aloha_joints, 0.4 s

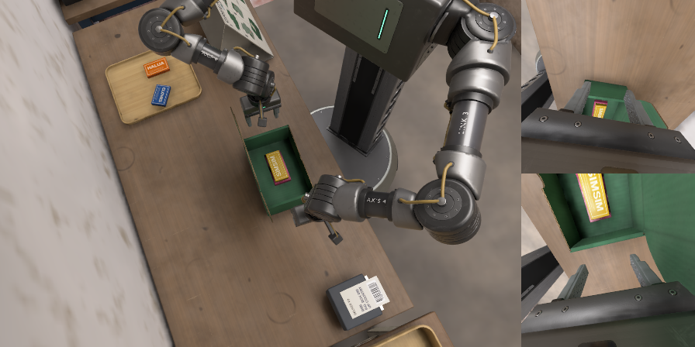R joints 80 15 -116 126 -72 -25 140, 329 -136 133, 0 1 -100, 85 -52 0, 76. L joints 90 27 -119 102 -53 -3 41, 494 170 161, 0 -16 -99, 85 -52 9, 61. Torso joints 866. Base. Camera 760 319 1325, -23 -27 -94, -65 76 -6
[1.566, 0.475, -2.068, 1.776, -0.922, -0.055, 0.709, 0.55, 1.389, 0.270, -2.028, 2.203, -1.249, -0.442, 2.451, 0.69, 0.866, 0.000, 0.000, 0.000]

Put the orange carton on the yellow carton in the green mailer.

[1.567, 0.475, -2.068, 1.777, -0.923, -0.054, 0.710, 0.55, 1.379, 0.303, -2.088, 2.296, -1.243, -0.515, 2.058, 0.69, 0.865, 0.000, 0.000, 0.000]
